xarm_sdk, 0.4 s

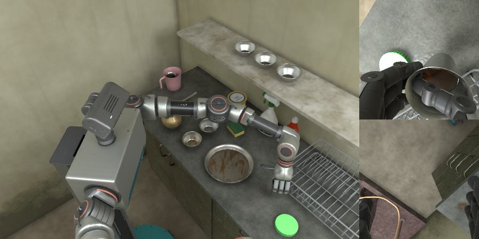R 541 -397 367, 0 0 -100, 0 100 0, 126, tips 0 -75 145, 23 74 147, 0 74 147, -23 74 147. L 728 89 138, -2 -24 -97, 8 97 -24, 0, tips 0 0 138, 23 -4 142, 0 -12 147, -23 -6 142. Base. Camera 491 -673 1337, -16 69 -71, 99 15 -8
right.set_servo_cartesian([541.0, -397.4, 367.5, 180.0, 0.0, 180.0])
right.set_gripper_position(850)
right.move_thumb(0.0, -75.3, 145.1)
right.move_index(23.0, 73.6, 146.7)
right.move_middle(0.0, 73.6, 146.7)
right.move_ring(-23.0, 73.6, 146.7)
left.set_servo_cartesian([727.7, 88.8, 138.3, -166.2, 0.0, 175.5])
left.set_gripper_position(0)
left.move_thumb(0.0, -0.2, 137.6)
left.move_index(23.0, -4.4, 141.6)
left.move_middle(0.0, -12.3, 146.6)
left.move_ring(-23.0, -6.2, 142.5)
base.move(0.0, 0.0, 0.0)

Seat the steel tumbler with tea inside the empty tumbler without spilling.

right.set_servo_cartesian([540.7, -397.3, 367.8, 180.0, 0.0, 180.0])
left.set_servo_cartesian([693.7, 125.0, 218.0, -165.9, 0.0, 180.7])
left.move_thumb(0.0, -22.0, 120.6)
left.move_index(23.0, 10.0, 133.4)
left.move_middle(0.0, 3.7, 140.0)
left.move_ring(-23.0, 9.7, 134.0)
